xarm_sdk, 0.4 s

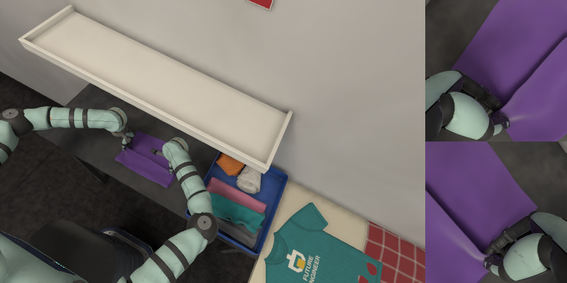R 531 -117 833, -58 0 -81, 81 -1 -58, 0, tips 12 38 102, 18 46 105, 4 46 104. L 523 114 832, -58 0 -81, -81 0 58, 0, tips 12 -36 103, 17 -46 105, 4 -45 104. Base. Camera 274 -325 1776, 45 11 -89, 45 -88 12
right.set_servo_cartesian([530.7, -117.4, 832.7, -144.4, 0.2, 89.7])
right.set_gripper_position(0)
right.move_thumb(12.1, 38.0, 102.2)
right.move_index(17.8, 45.6, 104.6)
right.move_middle(4.1, 45.6, 103.7)
left.set_servo_cartesian([523.1, 114.5, 831.9, 144.5, -0.1, -90.1])
left.set_gripper_position(0)
left.move_thumb(12.1, -36.2, 102.9)
left.move_index(16.8, -46.3, 105.0)
left.move_middle(3.5, -44.9, 103.5)
base.move(0.0, 0.0, 0.0)

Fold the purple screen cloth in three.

right.set_servo_cartesian([537.9, -118.0, 824.7, -144.1, 0.1, 89.5])
right.move_thumb(14.3, 46.5, 98.4)
right.move_index(17.2, 38.2, 101.4)
right.move_middle(4.1, 42.9, 102.6)
left.set_servo_cartesian([529.1, 114.6, 824.1, 144.3, 0.0, -90.1])
left.move_thumb(14.6, -47.9, 98.0)
left.move_index(16.5, -35.9, 100.8)
left.move_middle(3.7, -43.3, 103.0)
